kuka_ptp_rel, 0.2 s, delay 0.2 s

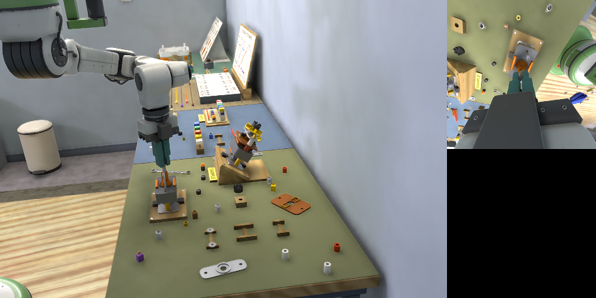R joints -75 75 100 138 -72 -95 -4, 578 26 143, 0 0 -100, -86 -50 0, 9. Torso joints 435. Base. Camera 658 -991 608, 8 91 -40, 99 -11 -6

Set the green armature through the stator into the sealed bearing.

PTP_REL {A1 0.08, A2 0.07, A3 -0.21, A4 0.05, A5 -0.20, A6 -0.10, A7 -0.08}
GRIP(0.0)
